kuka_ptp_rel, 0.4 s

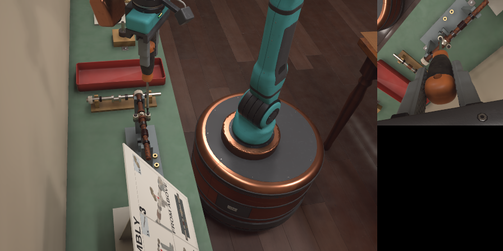R joints -22 1 75 0 104 64, 597 219 1184, 0 0 -100, 67 74 0, 31. Camera 783 827 1684, -29 -59 -75, -93 36 8

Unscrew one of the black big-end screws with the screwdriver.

PTP_REL {A1 -0.02, A2 -0.11, A3 0.60, A4 -0.03, A5 -0.54, A6 14.17}
GRIP(0.2)
